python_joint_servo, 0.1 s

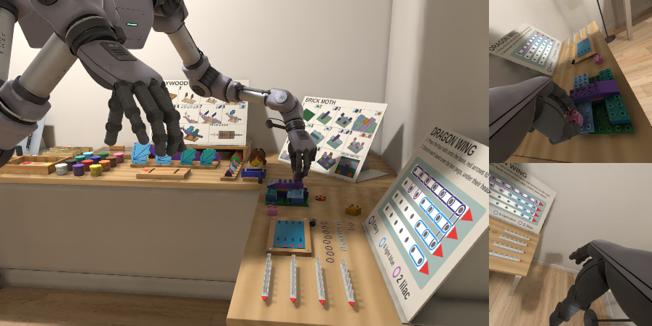R joints 7 24 133 21 -101 16, 450 -330 307, 0 0 -100, 100 0 0, 96, tips 15 -12 123, 26 105 124, 5 106 125, -16 106 122, -40 102 103. L joints -10 44 95 72 -57 -51, 392 434 64, -1 -1 -100, -71 70 0, 23, tips 15 -27 124, 22 -65 125, 5 -66 125, -12 -43 56, -28 -40 51. Torso joints 633. Base. Camera 839 -745 414, -46 85 -25, 88 48 -1
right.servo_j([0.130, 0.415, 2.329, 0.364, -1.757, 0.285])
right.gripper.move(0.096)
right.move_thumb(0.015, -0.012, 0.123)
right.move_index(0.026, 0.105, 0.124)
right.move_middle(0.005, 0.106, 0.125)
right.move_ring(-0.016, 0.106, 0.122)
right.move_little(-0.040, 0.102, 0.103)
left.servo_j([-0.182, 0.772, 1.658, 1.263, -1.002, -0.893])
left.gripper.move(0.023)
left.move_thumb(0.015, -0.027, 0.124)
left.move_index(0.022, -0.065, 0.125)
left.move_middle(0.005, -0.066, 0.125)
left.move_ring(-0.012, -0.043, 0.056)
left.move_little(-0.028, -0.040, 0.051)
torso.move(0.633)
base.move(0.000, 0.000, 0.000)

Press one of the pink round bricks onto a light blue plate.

right.servo_j([0.130, 0.415, 2.329, 0.363, -1.757, 0.284])
left.servo_j([-0.178, 0.763, 1.652, 1.253, -1.006, -0.898])
left.gripper.move(0.008)
left.move_thumb(0.020, -0.064, 0.107)
left.move_index(0.020, -0.042, 0.116)
left.move_middle(0.005, -0.048, 0.117)
left.move_ring(-0.012, -0.042, 0.056)
left.move_little(-0.027, -0.039, 0.051)
